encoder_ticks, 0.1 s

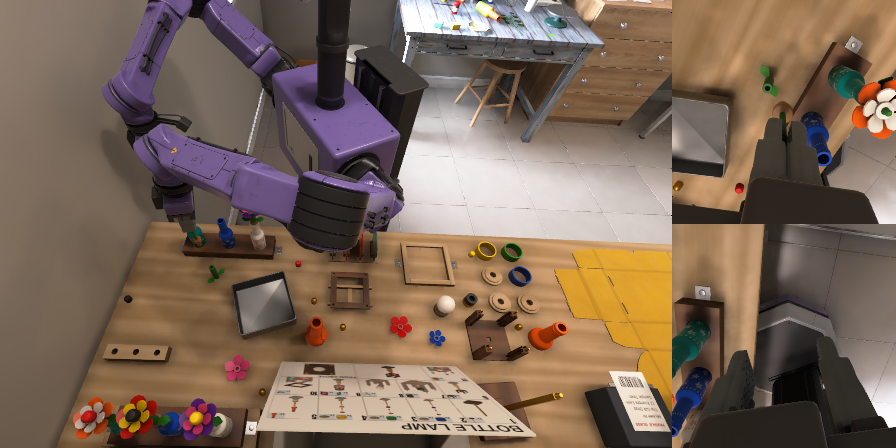R joints 145 36 46 112 -27 -86 90, 445 -157 202, 0 0 -100, -20 -98 0, 48. L joints 141 28 58 111 -30 -84 78, 439 71 224, 11 -2 -99, -20 -98 0, 5. Torso joints 649. Base. Camera 382 580 833, -32 -49 -81, -87 48 5
3694,2463,2570,3324,1741,1066,3068,48,3651,2365,2706,3307,1702,1097,2934,5,649,0,0,2048

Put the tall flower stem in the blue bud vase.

3693,2463,2570,3324,1740,1067,3068,48,3719,2348,2748,3380,1767,1097,3008,0,650,0,0,2048
